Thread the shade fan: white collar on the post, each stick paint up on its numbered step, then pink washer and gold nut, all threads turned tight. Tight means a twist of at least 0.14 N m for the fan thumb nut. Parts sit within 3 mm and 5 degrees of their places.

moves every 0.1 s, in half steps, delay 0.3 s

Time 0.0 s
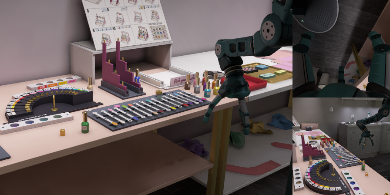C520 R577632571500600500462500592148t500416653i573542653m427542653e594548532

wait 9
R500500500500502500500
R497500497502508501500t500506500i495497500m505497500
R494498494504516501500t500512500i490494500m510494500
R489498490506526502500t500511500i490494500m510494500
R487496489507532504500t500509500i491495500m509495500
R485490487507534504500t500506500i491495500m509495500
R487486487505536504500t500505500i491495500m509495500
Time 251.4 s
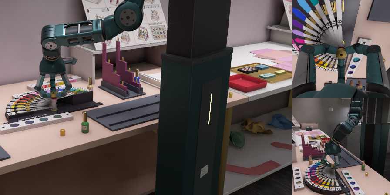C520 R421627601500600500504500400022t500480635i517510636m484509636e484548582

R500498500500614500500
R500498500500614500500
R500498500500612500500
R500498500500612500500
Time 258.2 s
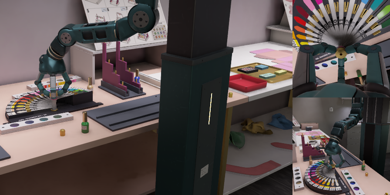C520 R421627600500600500595500468026t500477636i518510637m483510637e500550582

R500500500500584500500
R499498502500598500500i490494493m511494492
R499498502501608498500
R499498502501612498500t500508495
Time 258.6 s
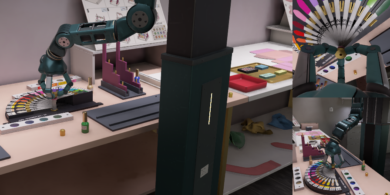C520 R421627600500600499573499432022t500480635i516509635m484509635e497550582

R499498502500614500500
R499498502500614500500
R499498502501614498500
R501498503499614497500
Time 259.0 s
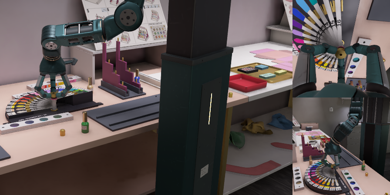C520 R421627600500600500513500401022t500480635i516509635m484509635e488549582

R501498503498614499500
R501498503498614499500
R502498501498614499500
R502498501496614499500
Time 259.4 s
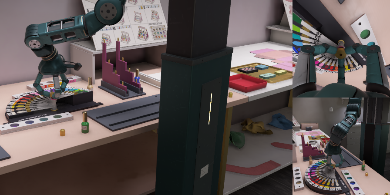C520 R421627600499600501429500429022t500480635i516509635m484509635e470543584

R502498501496614501500
R502498501497616501500
R502498501498616499500
R502498501497616501500
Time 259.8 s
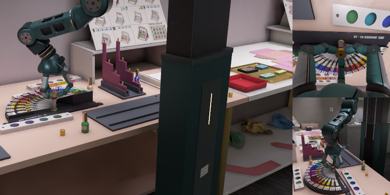C520 R421627601500600501400500492022t500480635i516509635m484509635e462539588

R503498499497614501500
R503498499497614503500
R503498499497614503500
R501498498499616504500
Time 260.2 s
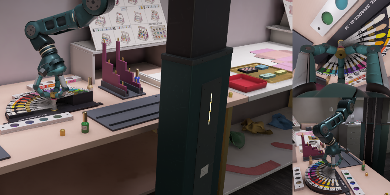C520 R421627601501600501433499575022t500480635i516509635m484509635e465540594

R501498498499616502500
R501498498499616502500
R501498498499616504500
R501498498499616504500
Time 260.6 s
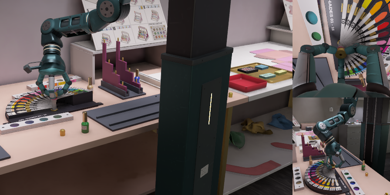C520 R421627601501600501498499600022t500480635i516509635m484509635e475544593

R499498497499614504500
R498498499501612503500
R500498500501604503500t500504498i494497497m506496497
R500498500501592503500t500501500i499500500m501500500
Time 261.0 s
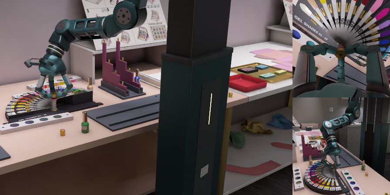C520 R421627601502600500571499570022t500480635i516509635m484509635e489549588

R498498499501584503500t500499500i501500500m499500500
R498498499501564503500t500499500i501501500m499501500
R498498499501532503500t500498499i502501499m499501499
R498498499499510502500t500497499i502501499m498501499
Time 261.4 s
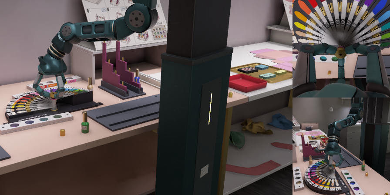C520 R422627601501600500600499507023t500479636i517510636m483510636e498550583

Rt500496500i503502500m497502499
R500500500500500500500t500498500i502501500
Ri502501500
R500500500500496500500t500500501i502501501m498501501
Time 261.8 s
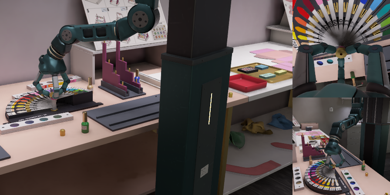C520 R421626601500600500599500485030t500475635i519511635m480511636e500550582

R499502502500492500500
R501502503500476500500
R502502501500450500500
R500500500500430500500
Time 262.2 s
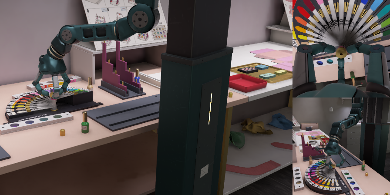C520 R421627601500600500599500488034t500474636i521512636m478513636e500550582

R497500501500416500500
R497500501500404500500
R497500501500394500500
R497498501500388500500
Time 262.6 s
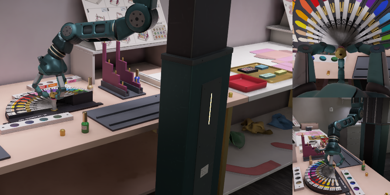C520 R421627601500600500595500532034t500474636i522513636m478513636e497550584

R499498502500388500500
R499500502500388500500
R499500502500388500500
R500500500499388497500
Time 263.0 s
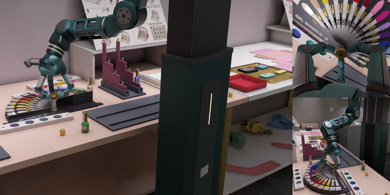C520 R421627601500600501553500585034t500474636i522513636m478513636e489549588

R500500500499388497500
R498498499501386498500
R499498497500386500500
R499500497500388500500
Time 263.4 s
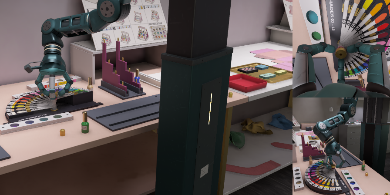C520 R421627601500600500476500597034t500474636i522513636m478513636e475544594

R500500500500388500500
R500498500500388500500
R501500498501388498500
R501500498501388498500
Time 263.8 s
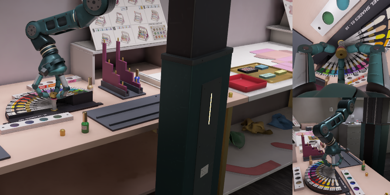C520 R421627601499600500408499540034t500474636i522513636m478513636e462539593

R500500500500388500500
R500500500502388501500
R501500498502388501500
R503500499500388500500
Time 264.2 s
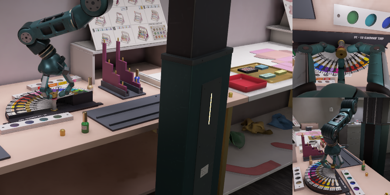C520 R421627601500600499408500461034t500474636i522513636m478513636e464540587

R502500501500388500500
R502500501500388500500
R502500501500388500500
R502500501499388502500
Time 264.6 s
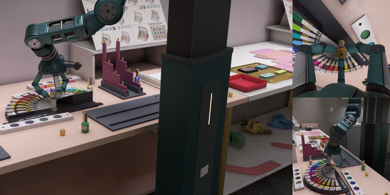C520 R421627601500600499465500406035t500474636i522513636m478513636e476546582

R502500501501390503500
R503500499501392503500
R501500498500398500500t500506500i496498500m504498500
R500502500500410500500
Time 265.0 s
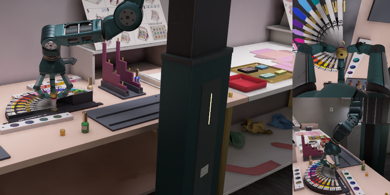C520 R421627601500600500534499406035t500474636i522513636m478513636e488549582

R499502502499420502500i496498500m504498500
R499500502499438502500t500498500i496498500m504498500
Rt500498500i496498500m504498500
R502500501500490500500t500499500i499500500m501500500
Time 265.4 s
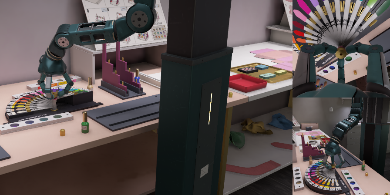C520 R421627601501600500587500450027t500479636i519511636m480511636e498550582

Rt500504498i495497497m505497497
R500500500500516500500t500508496i490495493m509495493
R500500500500546500500
R500500500500568500500i492495494
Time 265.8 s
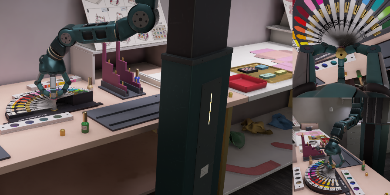C520 R421627601500600500595500469026t500477637i517510637m482510637e500550582

R500500500500582500500
R500498500500594500500
R500498500500606500500t500507496i490494493m511494493
R500498500500612500500t500508495i489494492m512493492
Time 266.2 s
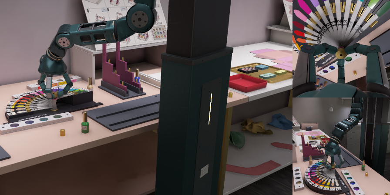C520 R421627601500600500579500439022t500480636i516509636m483510636e499550582

R498498499500614500500
R498498499500614500500
R500498500501614498500
R499498502499612497500
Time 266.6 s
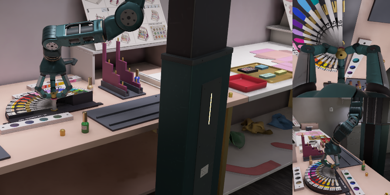C520 R421627601499600500516500401022t500480635i516509635m483510636e489549582

R499498502498614499500
R499498502500614500500
R499498502500614500500
R499498502498614499500
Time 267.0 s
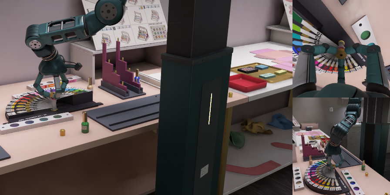C520 R421627601500600500439500421022t500480635i516509635m483510636e473545583

R499498502498614499500
R499498502497614501500
R499498502499614502500
R499498502499614502500
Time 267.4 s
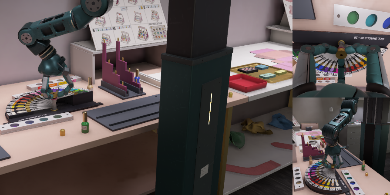C520 R421627601500600501400500500022t500480635i516509635m483510636e461539589

R499498502499614502500
R499498502499614502500
R499498502499616502500
R499498502499616504500
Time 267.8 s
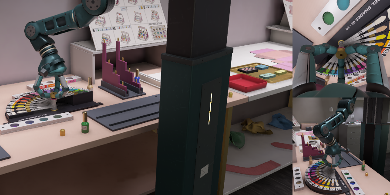C520 R421627601501600501431500573022t500480635i516509635m483510636e465540594

R499498502499616504500
R499498502499614504500
R499496502501616503500
R499496502501616503500
